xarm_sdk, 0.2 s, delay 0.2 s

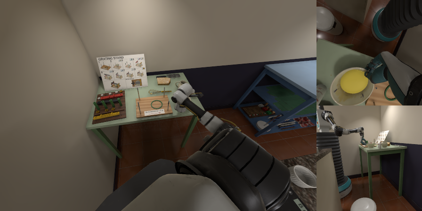R 385 -514 920, 52 -47 -71, -53 47 -70, 0, tips 16 39 124, 22 53 126, 4 51 123, -13 47 122, -28 49 110. Base. Head -36 49. Camera 54 -52 1548, 53 -38 -75, -59 -81 0
arm.set_servo_cartesian([385.2, -514.2, 920.0, -135.3, -0.2, -132.0])
arm.set_gripper_position(0)
arm.move_thumb(16.4, 38.6, 123.7)
arm.move_index(22.2, 53.4, 126.3)
arm.move_middle(4.4, 50.9, 123.2)
arm.move_ring(-12.9, 47.0, 121.7)
arm.move_little(-27.8, 49.4, 109.6)
base.move(0.0, 0.0, 0.0)
head.move(-35.9, 48.8)

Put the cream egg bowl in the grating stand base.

arm.set_servo_cartesian([385.3, -513.4, 942.7, -131.0, -0.3, -131.9])
arm.move_thumb(19.8, 73.0, 105.1)
arm.move_index(18.3, 29.0, 114.1)
arm.move_middle(5.1, 44.7, 120.2)
arm.move_ring(-12.8, 47.6, 121.7)
arm.move_little(-27.7, 49.4, 109.6)
base.move(-0.1, 0.1, 0.0)
